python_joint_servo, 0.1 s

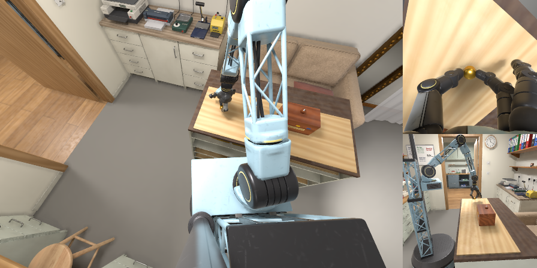R joints -8 46 -7 117 17 18 -21, 625 25 78, 1 0 -100, 99 15 1, 24, tips 0 -26 176, 30 97 175, 0 22 178, -30 95 176. Torso joints 662. Camera 1 201 952, 43 -2 -90, -5 -100 0
arm.servo_j([-0.145, 0.796, -0.120, 2.048, 0.290, 0.306, -0.370])
arm.gripper.move(0.024)
arm.move_thumb(0.000, -0.026, 0.176)
arm.move_index(0.030, 0.097, 0.175)
arm.move_middle(0.000, 0.022, 0.178)
arm.move_ring(-0.030, 0.095, 0.176)
torso.move(0.662)

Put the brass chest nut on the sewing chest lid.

arm.servo_j([0.015, 0.751, -0.058, 2.083, 0.132, 0.313, -0.625])
arm.gripper.move(0.010)
arm.move_thumb(0.000, -0.021, 0.174)
arm.move_index(0.030, 0.094, 0.176)
arm.move_middle(0.000, 0.014, 0.175)
arm.move_ring(-0.030, 0.094, 0.176)
